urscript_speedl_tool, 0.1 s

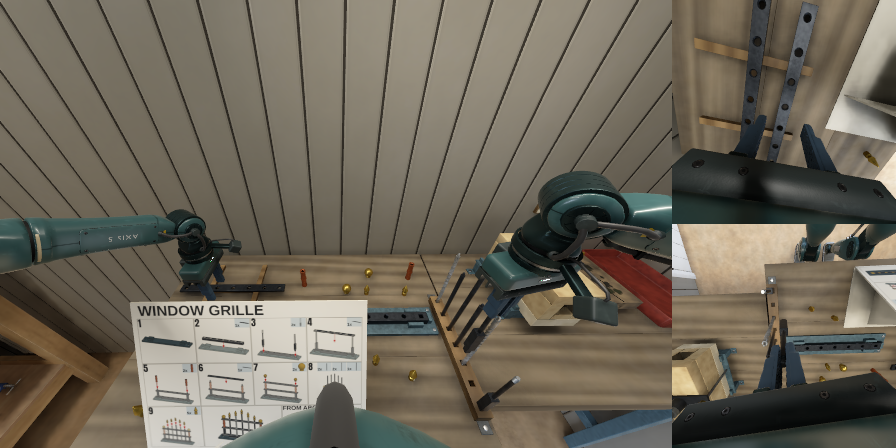R 271 342 216, 0 100 2, -98 1 -20, 7. L -328 504 383, -1 100 -1, 1 -1 -100, 49. Base. Camera 614, 0 60 80, 100 0 0

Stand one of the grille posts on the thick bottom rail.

speedl(in_tool([-0.223, 0.057, -0.008, 0.00, 0.00, 0.00]), a=5) # right
rq_move(255) # right
speedl(in_tool([0.000, 0.000, 0.000, 0.00, 0.00, 0.00]), a=5) # left
rq_move(142) # left
set_base([0.000, 0.000, 0.00])
